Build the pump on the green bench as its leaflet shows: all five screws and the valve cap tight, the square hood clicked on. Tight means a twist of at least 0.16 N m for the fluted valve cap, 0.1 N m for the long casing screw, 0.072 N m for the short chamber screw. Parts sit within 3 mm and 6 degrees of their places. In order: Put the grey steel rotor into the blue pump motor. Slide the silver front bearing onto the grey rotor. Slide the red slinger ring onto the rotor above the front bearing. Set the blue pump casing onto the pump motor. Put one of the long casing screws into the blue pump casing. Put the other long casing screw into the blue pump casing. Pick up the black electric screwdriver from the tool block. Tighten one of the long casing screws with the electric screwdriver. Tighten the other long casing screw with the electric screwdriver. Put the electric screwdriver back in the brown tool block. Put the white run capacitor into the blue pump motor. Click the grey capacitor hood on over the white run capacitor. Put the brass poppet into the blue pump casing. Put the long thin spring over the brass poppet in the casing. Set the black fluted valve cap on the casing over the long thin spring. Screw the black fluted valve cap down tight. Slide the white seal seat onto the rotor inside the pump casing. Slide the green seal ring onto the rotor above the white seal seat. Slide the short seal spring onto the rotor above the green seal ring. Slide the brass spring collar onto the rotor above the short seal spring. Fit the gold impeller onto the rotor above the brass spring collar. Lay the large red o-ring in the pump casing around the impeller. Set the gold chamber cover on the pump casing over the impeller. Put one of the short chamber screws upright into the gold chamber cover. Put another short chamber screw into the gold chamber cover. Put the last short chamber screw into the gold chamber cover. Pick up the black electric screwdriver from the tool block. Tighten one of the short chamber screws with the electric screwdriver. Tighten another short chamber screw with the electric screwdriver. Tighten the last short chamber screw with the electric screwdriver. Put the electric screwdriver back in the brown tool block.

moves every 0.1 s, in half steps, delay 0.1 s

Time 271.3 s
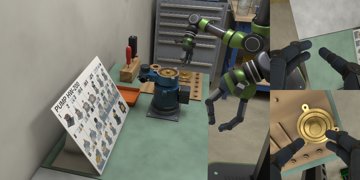C531 R574663599500600500556500583037t500472645i512526646m488527646e648613556 L557610392464591477416480551013t500515645i512486647m488485647e641613445

hold
R502514501
R502534499
R502558499
R501572498t500503500i500497500m500496500
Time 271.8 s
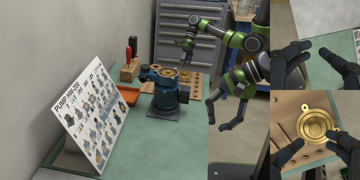C531 R574667599500600500556500583037t500472645i512526646m488527646e648613556 L557610392464591477416480551013t500515645i512486647m488485647e641613445

R500566500t500504500i500496500
R502550501t500504500m500495500
R502526501t500504500i500496500m500495500
Rt500504500i500496500m500496500
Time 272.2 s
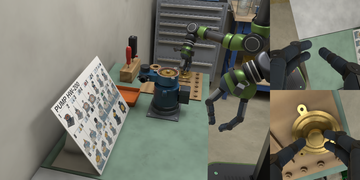C531 R574677599500600500556500583029t500476645i512523646m488522646e647613556 L557610392464591477416480551013t500515645i512486647m488485647e641613445

Rt500504500i500496500m500495500
R502500501t500499500i500501500m500499500
Rt500504499i500497499m500496499
Rt500509497i500493498m500493498
Rt500513495i500491497m500490496
Rm500491497
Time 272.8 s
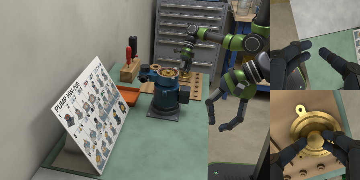C531 R574677599500600500556500583024t500479645i512520646m488519646e647613556 L557610392464591477416480551013t500515645i512486647m488485647e641613445

Rt500512496i500491498m500490497
hold
R502496501
R502488499i500491497
R501472498
R501450498
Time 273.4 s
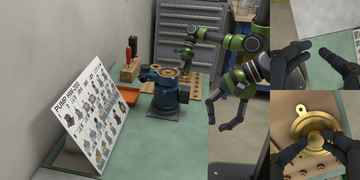C531 R574677599500600500556500583023t500479645i512520646m488519646e648613556 L557610392464591477416480551013t500515645i512486647m488485647e641613445

R495432486
R489418470
R479414445
R470414424
